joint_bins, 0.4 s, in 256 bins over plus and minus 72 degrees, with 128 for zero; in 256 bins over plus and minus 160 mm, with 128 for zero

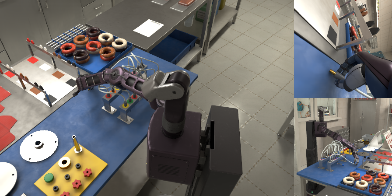R joints 77 41 -119 38 56 -56 72, 563 -533 25, -24 -35 -90, 62 -77 13, 14, tips 13 24 104, 20 50 106, 5 50 106, -8 34 55, -18 33 50. Torso joints 743. Base. Camera 44 467 1077, 12 -67 -73, -98 -19 0

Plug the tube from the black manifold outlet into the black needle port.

128 128 128 128 128 128 128 0 130 144 122 127 122 125 127 122 124 128 128 125 129 128 126 128 128 128 128
